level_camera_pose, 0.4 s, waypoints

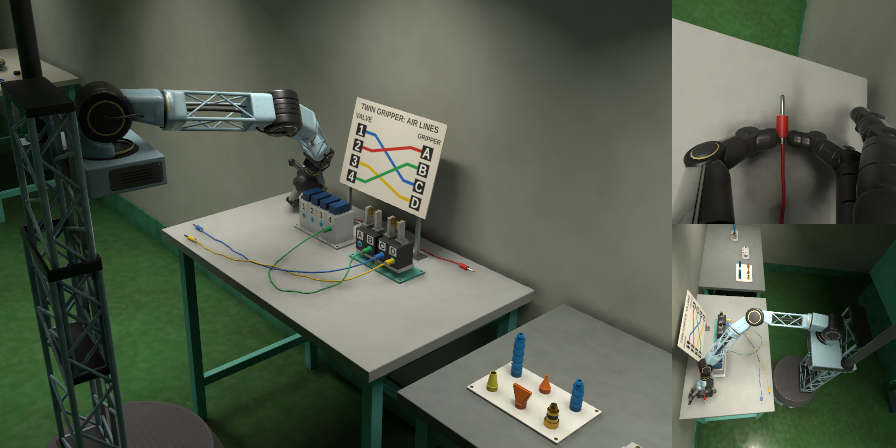R -133 1097 2650, -26 84 48, 68 -19 71, 8, tips 0 -18 159, 30 95 176, 0 13 160, -30 95 176. Base. Camera 1116, 0 41 91, 100 0 0
R467774912474584548568481571008t500500500i500500500m500500500r500500500 B500500500

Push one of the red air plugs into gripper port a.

R461756910478587543568482571000t500513492m500481489r500499500
